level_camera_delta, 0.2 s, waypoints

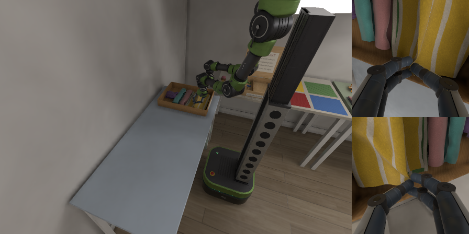R 254 861 1411, -41 90 16, -84 -44 32, 0, tips 0 -2 145, 12 9 147, -12 0 143. L 166 862 1180, -41 90 16, 84 44 -32, 0, tips 0 8 144, 12 -5 146, -12 -3 146. Base. Camera 1760, 0 66 75, 100 0 0

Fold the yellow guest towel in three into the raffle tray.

R467529513500500501501t500525484i500477488m500487493 L467530512501500501500t500476486i500520489m500518490 B499499500
